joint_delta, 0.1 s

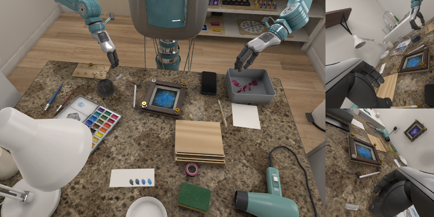R joints 65 70 -75 132 50 -52 32, 418 -211 106, 1 -1 -100, 80 60 0, 23, tips 15 28 125, 24 65 125, 6 66 125. L joints 28 85 -29 110 124 -35 -51, 472 325 186, 22 -26 -94, -61 71 -34, 36, tips 14 -21 124, 21 -72 126, 4 -72 125. Torso joints 268. Base. Camera 1072 98 672, -60 -8 -80, -12 99 0

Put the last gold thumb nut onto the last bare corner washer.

R498616478467717626180500t500500500i500501500m500500500 L501500500500498499502501t500500500m500500500 B500500500
